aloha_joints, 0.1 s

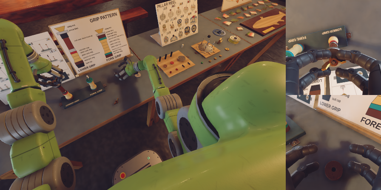R joints 18 -1 65 26 80 -80 37, 681 -188 838, 61 62 -49, 71 -70 -1, 53, tips 18 -34 134, 18 34 134, -18 35 134, -18 -35 134. L joints -4 40 57 18 65 -153 -35, 645 153 979, 0 0 -100, 25 97 0, 8, tips 18 12 131, 18 -11 130, -18 -12 131, -18 12 131. Torso joints 622. Base. Camera 95 -37 1455, 46 -27 -85, -51 -86 0
[-0.078, 0.695, 0.999, 0.316, 1.128, -2.675, -0.613, 0.06, 0.018, 0.012, 0.131, 0.018, -0.011, 0.130, -0.018, -0.012, 0.131, -0.018, 0.012, 0.131, 0.318, -0.024, 1.140, 0.460, 1.404, -1.393, 0.640, 0.42, 0.018, -0.034, 0.134, 0.018, 0.034, 0.134, -0.018, 0.035, 0.134, -0.018, -0.035, 0.134, 0.622, 0.000, 0.000, 0.000]

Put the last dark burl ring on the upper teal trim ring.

[-0.080, 0.694, 0.977, 0.349, 1.156, -2.708, -0.805, 0.06, 0.018, 0.012, 0.130, 0.018, -0.012, 0.130, -0.018, -0.012, 0.131, -0.018, 0.011, 0.130, 0.318, -0.024, 1.128, 0.460, 1.399, -1.379, 0.628, 0.42, 0.018, -0.034, 0.134, 0.018, 0.034, 0.134, -0.018, 0.035, 0.134, -0.018, -0.035, 0.134, 0.622, 0.000, 0.000, 0.000]
